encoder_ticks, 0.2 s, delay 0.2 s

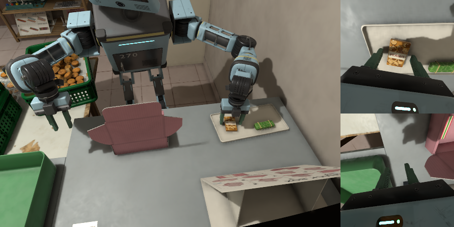R joints 118 50 -62 95 80 -105 39, 579 -315 184, 26 1 -96, -3 100 0, 40. L joints 107 53 -72 87 80 -93 19, 578 360 25, 7 -1 -100, 24 97 0, 75. Torso joints 362. Base. Camera 1128 -11 808, -64 11 -76, 20 98 -2
3390,2615,1345,3125,2961,856,2491,40,3267,2654,1224,3043,2963,991,2261,75,362,0,0,2048

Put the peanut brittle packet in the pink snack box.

3390,2615,1345,3125,2960,856,2491,40,3265,2655,1224,3043,2962,993,2261,72,362,0,0,2048
